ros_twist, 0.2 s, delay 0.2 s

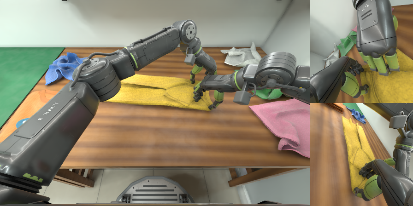R 404 -185 17, 1 1 -100, 70 72 2, 40, tips 15 19 124, 21 74 126, 5 74 125, -13 75 122, -28 77 110. L 516 -194 17, 6 0 -100, 7 100 0, 40, tips 15 -19 124, 21 -74 126, 4 -74 125, -13 -75 122, -28 -76 109. Base. Head 0 52. Camera 96 -2 400, 62 0 -78, 0 -100 0

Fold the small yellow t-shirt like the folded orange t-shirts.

right_twist: {linear: {x: 0.009, y: 0.009, z: 0.001}, angular: {x: 0.00, y: 0.00, z: 0.00}}
right_gripper: {position: 0.028}
right_thumb: {thumb_x: 0.000, thumb_y: 0.006, thumb_z: 0.000}
right_index: {index_x: 0.000, index_y: -0.013, index_z: -0.002}
right_middle: {middle_x: -0.005, middle_y: -0.010, middle_z: 0.000}
right_ring: {ring_x: 0.000, ring_y: -0.014, ring_z: 0.000}
right_little: {little_x: 0.000, little_y: -0.012, little_z: 0.000}
left_twist: {linear: {x: 0.004, y: 0.018, z: -0.002}, angular: {x: 0.00, y: 0.00, z: 0.00}}
left_gripper: {position: 0.028}
left_thumb: {thumb_x: 0.000, thumb_y: 0.000, thumb_z: 0.000}
left_index: {index_x: 0.000, index_y: 0.014, index_z: 0.000}
left_middle: {middle_x: 0.000, middle_y: 0.011, middle_z: 0.000}
left_ring: {ring_x: 0.000, ring_y: 0.012, ring_z: 0.000}
left_little: {little_x: 0.000, little_y: 0.012, little_z: 0.000}
cmd_vel: {linear: {x: 0.000, y: 0.000}, angular: {z: 0.00}}
head: {pan: 0.00, tilt: 0.00}
